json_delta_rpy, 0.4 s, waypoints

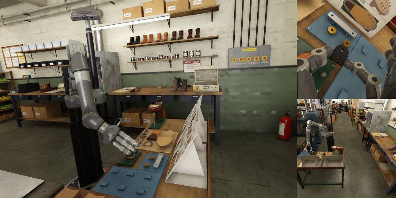R 669 161 915, 47 63 -62, 88 -29 38, 116, tips 0 -43 177, 30 97 175, 0 97 175, -30 5 172. Base. Camera 1471 -145 1367, -86 46 -21, 49 87 -7

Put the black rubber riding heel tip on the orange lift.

{"arm": {"position": {"x": -77.0, "y": -0.9, "z": -13.0}, "rotation": {"roll": -0.3, "pitch": 1.1, "yaw": -6.7}, "grip": 0.67, "thumb": {"thumb_x": 0.0, "thumb_y": 5.2, "thumb_z": -0.7}, "index": {"index_x": 0.0, "index_y": -0.2, "index_z": -0.1}, "middle": {"middle_x": 0.0, "middle_y": -0.2, "middle_z": -0.1}, "ring": {"ring_x": 0.0, "ring_y": -4.5, "ring_z": -2.3}}}
